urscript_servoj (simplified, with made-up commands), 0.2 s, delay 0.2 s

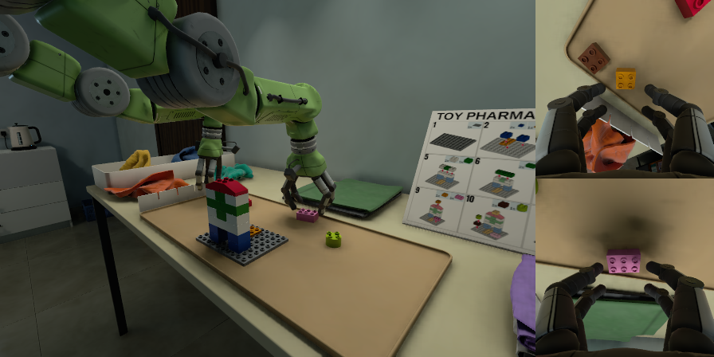R joints -16 13 39 36 154 89 64, 617 -40 802, 23 7 -97, -28 96 0, 59, tips 18 -37 147, 18 38 147, -18 38 146, -18 -37 147. L joints 9 -1 53 41 35 -121 78, 511 293 817, -10 10 -99, -70 -72 0, 54, tips 18 35 147, 18 -35 146, -18 -35 147, -18 34 147. Torso joints 741. Base. Camera 118 -455 1031, 63 74 -24, 75 -66 -3
right: servoj([-0.2868, 0.2308, 0.6842, 0.6345, 2.6817, 1.5578, 1.1102])
right: rq_move(135)
right: set_thumb([0.018, -0.037, 0.147])
right: set_index([0.018, 0.038, 0.147])
right: set_middle([-0.018, 0.038, 0.146])
right: set_ring([-0.018, -0.037, 0.147])
left: servoj([0.1531, -0.0174, 0.9278, 0.7200, 0.6129, -2.1203, 1.3616])
left: rq_move(146)
left: set_thumb([0.018, 0.035, 0.147])
left: set_index([0.018, -0.035, 0.146])
left: set_middle([-0.018, -0.035, 0.147])
left: set_ring([-0.018, 0.034, 0.147])
set_torso([0.741])
set_base([0.000, 0.000, 0.0000])

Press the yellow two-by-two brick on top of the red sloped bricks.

right: servoj([-0.2868, 0.2450, 0.6503, 0.6261, 2.6970, 1.5188, 1.1253])
right: rq_move(166)
right: set_thumb([0.018, -0.029, 0.147])
right: set_index([0.018, 0.030, 0.147])
right: set_middle([-0.018, 0.030, 0.146])
right: set_ring([-0.018, -0.029, 0.147])
left: set_ring([-0.018, 0.035, 0.147])
set_base([0.000, 0.000, 0.0002])
